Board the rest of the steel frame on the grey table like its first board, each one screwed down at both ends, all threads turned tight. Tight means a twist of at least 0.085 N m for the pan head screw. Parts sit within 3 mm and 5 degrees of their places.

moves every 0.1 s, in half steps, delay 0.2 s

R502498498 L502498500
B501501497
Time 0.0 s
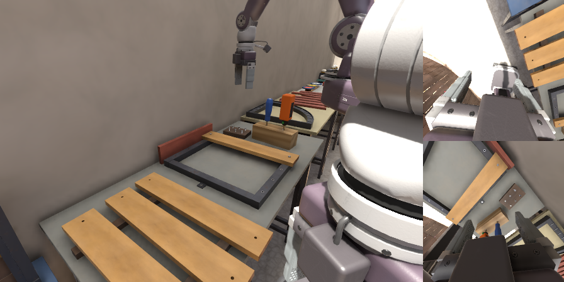C524 R535538469500600501473499596094e569430435 L526560275501600500473500596094e568449292

R502498500 B502502490
L502500498 B505504480
B507506470
B510508460
B512510450
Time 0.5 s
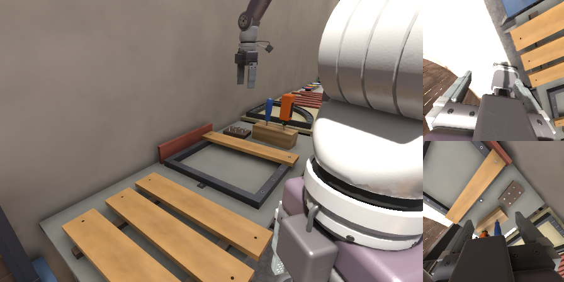C524 R539538472500600501478499597094e572430436 L520560278501600500478500598094e563450293

B515511442
B516512435
B518513429
B519515424
B520515420
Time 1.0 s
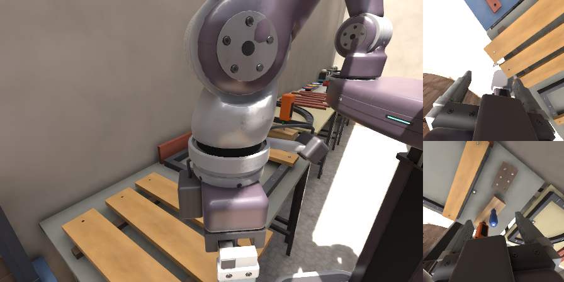C524 R558537481500600501499499600094e582430439 L498560296501600500500500600094e543450301

B520515419
B521515418
B521516417
B520515419
B519514423
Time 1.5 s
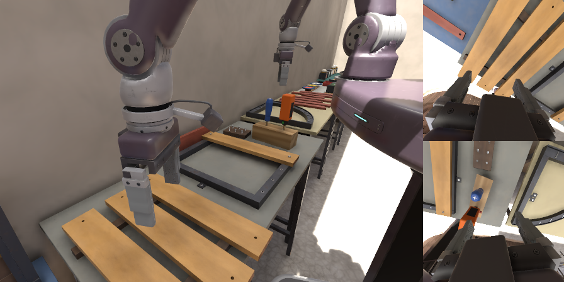C524 R586537486500600501529499596094e597430439 L474560327501600500529500596094e518450319

B518514428
B516513433
B515512439
B513510447
B511508456
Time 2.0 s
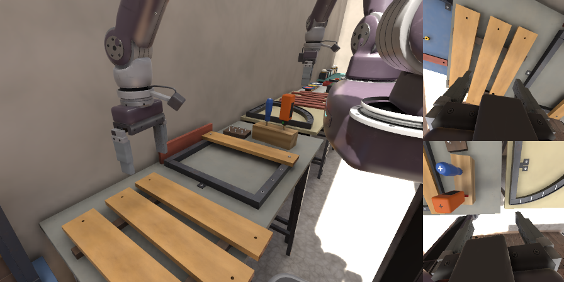C524 R611537483500600501553499585094e610430435 L462560359501600499553500585094e503449339

B509507465
B506505475
B503503486
hold
hold
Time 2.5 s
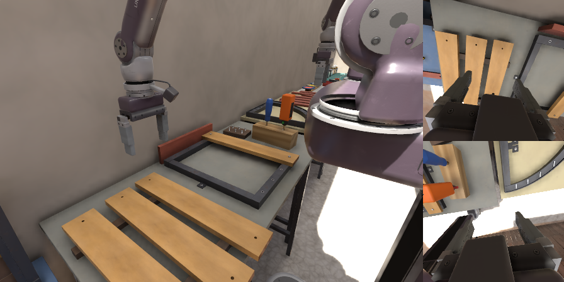C524 R622537480500600501562499578094e615430432 L459560374501600499563500578094e498449350

hold
hold
hold
R500500498 L500502498
R500510496e500512500 L500510498e500512500
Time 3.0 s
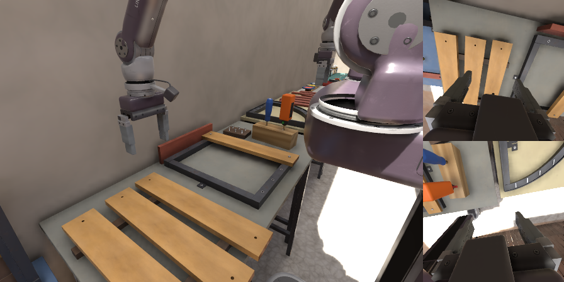C524 R622538480500600501562499578094e615430432 L459560374501600499563500578094e497450350

R502522496e500524500 L500522498e500524500
R500524498e500528498 L502524498e500526500
R500512500 L500512498e502514500
hold
hold
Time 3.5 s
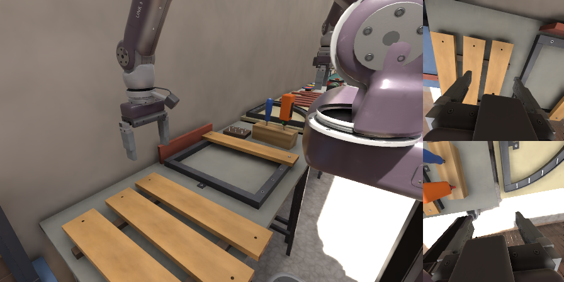C524 R622542480500600501562499578094e615435432 L459564374501600499563500578094e498454350

hold
hold
R480506503500492500460 L515508489500500500494
R455514511500484500460 L531518480
R428522521500474500460 L548530471
R408530527500466500463 L563540462
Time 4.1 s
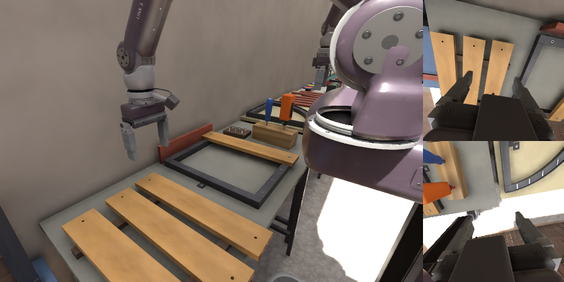C524 R619543481500600501559499581071e613436434 L461565372501600499563500578088e498454349

R398534529500464502500 L573544457
R394536530502466502500 L577546455502500500500
R396536531502468502500 L573546457
R396536527502470502500 L565548461
R394536524502472502500 L550546470
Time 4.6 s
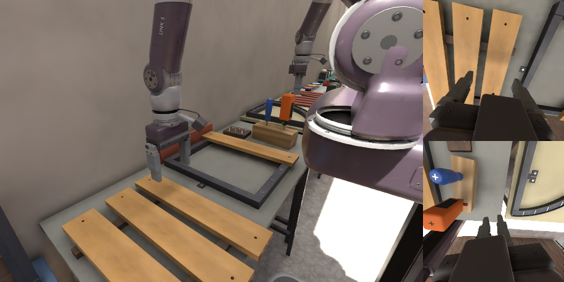C524 R594552489501600500533500594019e599444444 L479577363500600500563500578088e500455349

R394538524502470502500 L534542478
R394540521500466502500 L517534487
R395542517500464502500 L506524494
R403542509502462502500 L502512498
R414540500502460502500
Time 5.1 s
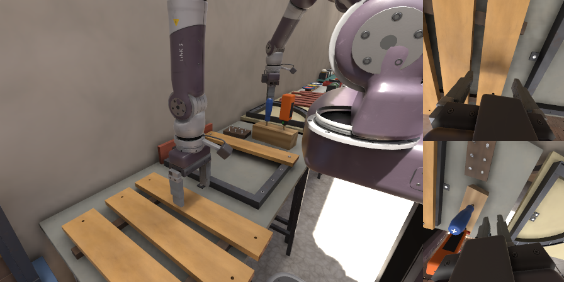C524 R566562496500600500505500600019e583458451 L488588357500600500563500578088e498462350

R429538489502458502500
R441536480502460502500
R450540464500462502500
R455546451500464502500
R464550449500468502500
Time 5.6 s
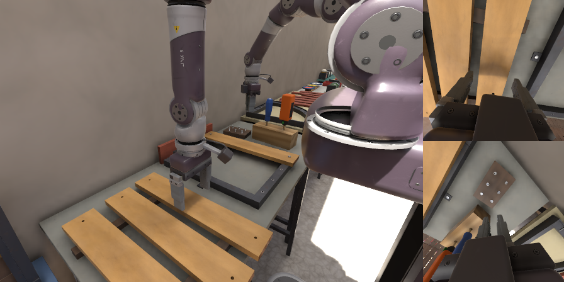C524 R546573494500600500470500595019e571468451 L488589357500600500563500578088e498462350

R471550458500476500500
R484542475500486500500
R495530490
R500514496
hold
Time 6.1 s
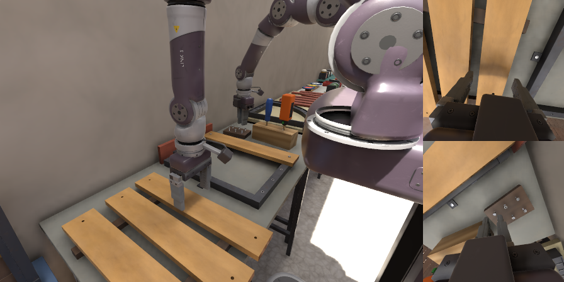C524 R538586484501600500450500587019e565475449 L488589357500600500563500578088e498462350

hold
hold
hold
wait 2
R502496498 L502498498
hold
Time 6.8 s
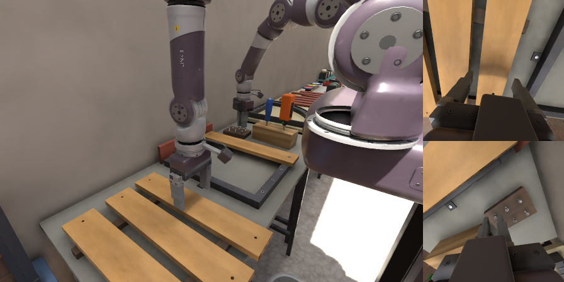C524 R538587484500600500450500587019e565476449 L488589357500600500563500578088e498462350

hold
hold
L500510498500498502500
L502524500
L502532500
Re500502498 L500530500e479528515
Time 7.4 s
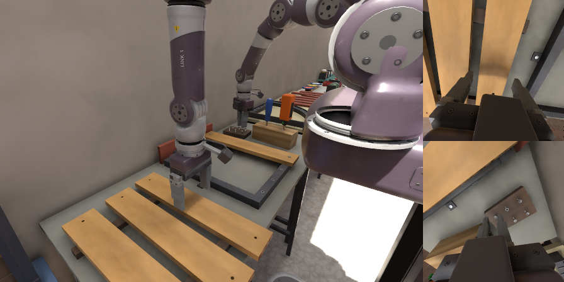C524 R538587484500600500450500587019e565475449 L489590357500600500562500579088e497465351

L500524498e481524509
L502518498e489518507
hold
L502500498
hold
